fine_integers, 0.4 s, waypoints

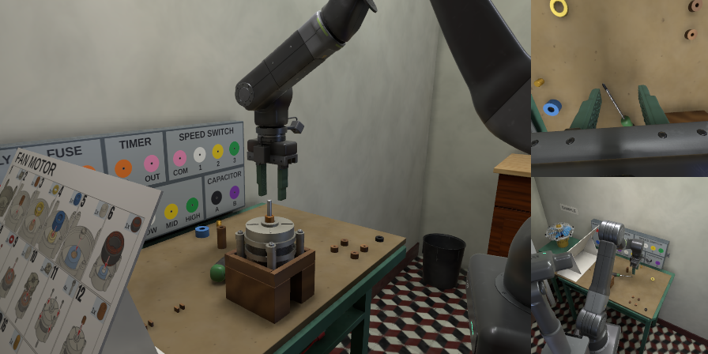R 580 -143 140, -1 0 -100, -96 27 1, 47. Base. Camera 243 608 381, 41 -88 -24, -91 -42 -1
57963,-14263,13997,18988,-24962,-85,4722,0,0,0

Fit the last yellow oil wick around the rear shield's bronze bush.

63821,-28147,7258,18989,-24962,14,4722,-5,-7,-1
